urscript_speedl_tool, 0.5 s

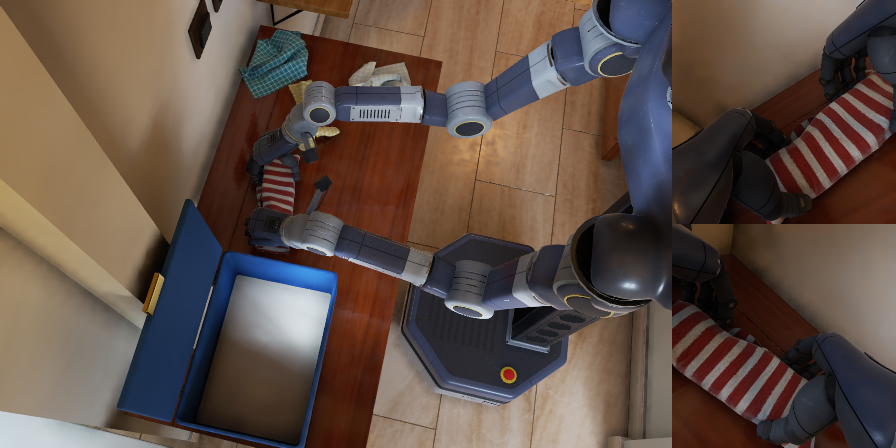R -113 1209 598, 5 98 -19, -100 4 -9, 63, tips 17 2 124, 21 82 125, 5 80 125, -13 77 122, -28 76 109. L -118 1205 477, -4 98 21, 96 10 -27, 49, tips 18 -4 124, 21 -70 126, 4 -67 126, -13 -63 122, -28 -62 109. Base. Camera 1233, 2 93 37, 100 -2 0

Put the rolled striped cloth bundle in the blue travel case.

speedl(in_tool([0.008, 0.000, -0.035, 0.00, 0.00, 0.00]), a=5) # right
rq_move(125) # right
set_thumb([0.000, 0.000, 0.000]) # right
set_index([0.000, 0.000, 0.000]) # right
set_middle([0.000, 0.000, 0.000]) # right
set_ring([0.000, 0.000, 0.000]) # right
set_little([0.000, 0.000, 0.000]) # right
speedl(in_tool([0.008, -0.003, -0.035, 0.00, 0.00, 0.00]), a=5) # left
rq_move(163) # left
set_thumb([0.000, 0.000, 0.000]) # left
set_index([0.000, 0.002, 0.000]) # left
set_middle([0.000, 0.000, 0.000]) # left
set_ring([0.000, 0.000, 0.000]) # left
set_little([0.000, 0.000, 0.000]) # left
set_base([0.000, 0.000, 0.000])
